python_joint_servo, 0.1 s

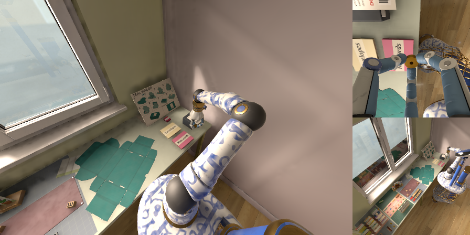R joints 105 50 67 100 -51 66 -172, 292 -409 913, -1 -1 -100, -86 51 0, 18, tips 0 -17 146, 16 9 146, -14 8 145. Torso joints 508. Base. Head -46 44. Camera -3 92 1536, 50 -52 -69, -72 -69 0
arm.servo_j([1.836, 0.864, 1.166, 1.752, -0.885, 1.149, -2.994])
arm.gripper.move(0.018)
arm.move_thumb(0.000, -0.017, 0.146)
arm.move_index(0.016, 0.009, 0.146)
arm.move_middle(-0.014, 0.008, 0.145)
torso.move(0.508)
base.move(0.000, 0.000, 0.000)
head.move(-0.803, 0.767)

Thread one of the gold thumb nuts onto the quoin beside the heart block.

arm.servo_j([1.832, 0.870, 1.158, 1.755, -0.890, 1.140, -2.991])
arm.gripper.move(0.004)
arm.move_thumb(0.000, -0.007, 0.140)
arm.move_index(0.000, 0.000, 0.137)
arm.move_middle(0.000, 0.002, 0.138)
torso.move(0.527)
